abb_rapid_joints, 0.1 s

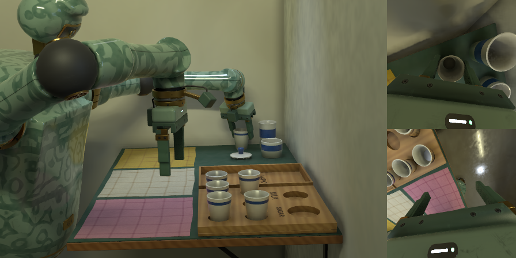R joints 132 32 -101 112 -100 103 -134, 457 -105 167, 0 0 -100, 0 -100 0, 110. L joints 89 80 -75 73 98 -94 92, 507 675 49, 13 32 -94, 93 -37 0, 53. Torso joints 194. Base. Camera 734 -1165 467, -21 96 -21, 98 20 -4
T_ROB_R: MoveAbsJ [131.6,31.6,-100.7,112.3,-100.0,102.6,-134.4], vmax, fine, tool0;
T_ROB_R: g_MoveTo 110.0;
T_ROB_L: MoveAbsJ [89.0,79.6,-74.8,72.9,97.6,-93.9,91.5], vmax, fine, tool0;
T_ROB_L: g_MoveTo 53.2;
Set_torso [194.1];
Set_base [0.0,0.0,0.0];

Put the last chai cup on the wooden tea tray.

T_ROB_L: MoveAbsJ [89.0,79.6,-74.8,72.9,97.7,-94.0,91.5], vmax, fine, tool0;
T_ROB_L: g_MoveTo 50.8;
